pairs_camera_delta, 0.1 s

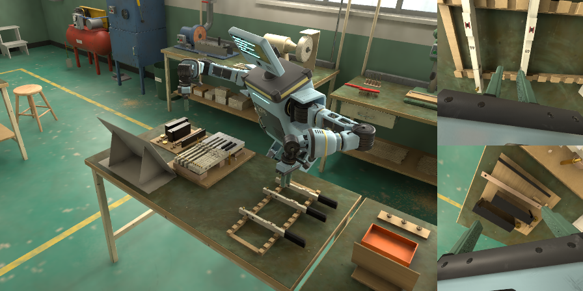R -191 -241 2016, -1 87 50, 10 50 -86, 110. L 310 174 1581, -2 86 50, -76 32 -57, 26. Base. Camera 1032, 1 -86 -50

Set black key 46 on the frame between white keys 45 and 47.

R: position x=+0 y=+0 z=+0 rotation rx=-0.1 ry=+0.0 rz=+0.1 | L: position x=+6 y=+9 z=-1 rotation rx=+0.1 ry=-1.3 rz=-0.7
